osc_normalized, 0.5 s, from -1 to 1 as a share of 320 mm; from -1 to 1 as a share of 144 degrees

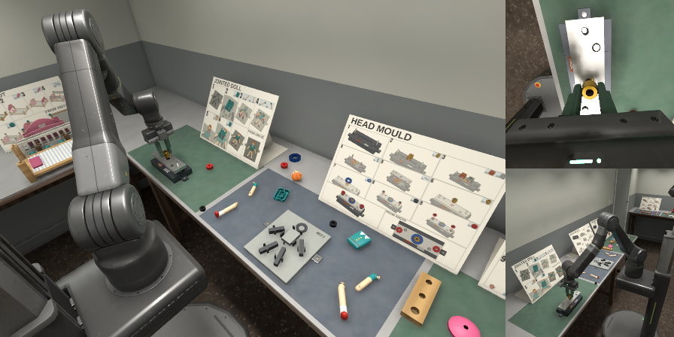R 379 451 90, 0 0 -100, 100 -1 0, 25. Base. Camera 35 -532 687, 50 62 -60, 72 -69 -11

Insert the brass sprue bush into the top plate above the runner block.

[0.000, 0.000, -0.021, 0.004, 0.003, 0.003, 1.00, 0.000, 0.000, 0.000]
